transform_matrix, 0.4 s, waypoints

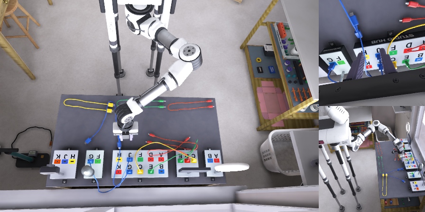R 776 -85 924, 21 -1 -98, 2 100 -1, 35. Base. Camera 1049 -52 1980, -38 13 -92, 8 99 10
matrix: -0.977 0.015 0.213 0.776 0.013 1.000 -0.011 -0.085 -0.213 -0.008 -0.977 0.924; gripper: 0.035
base: 0.000 0.000 0.000

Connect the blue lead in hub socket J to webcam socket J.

matrix: -0.965 -0.044 -0.259 0.739 -0.040 0.999 -0.023 -0.096 0.260 -0.012 -0.965 0.885; gripper: 0.036
